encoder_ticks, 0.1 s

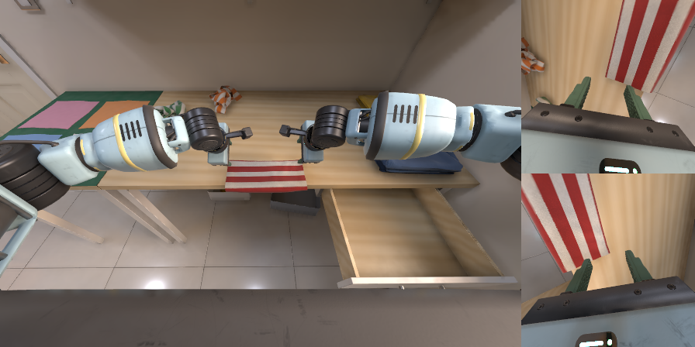R joints 121 33 -107 101 60 -61 -13, 611 -136 895, 52 7 -85, 85 0 52, 60. L joints 105 31 -86 100 51 -75 -18, 603 109 892, 52 -7 -85, -86 0 -52, 61. Torso joints 406. Base. Head 0 52. Camera 189 0 1305, 62 0 -78, 0 -100 0
3422,2429,834,3193,2728,1351,1900,60,3241,2402,1068,3189,2634,1191,1838,61,406,0,0,2048,2048,2634

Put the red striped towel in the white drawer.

3422,2463,813,3314,2599,1322,2020,65,3226,2437,1050,3308,2534,1166,1928,65,405,0,0,2048,2048,2634
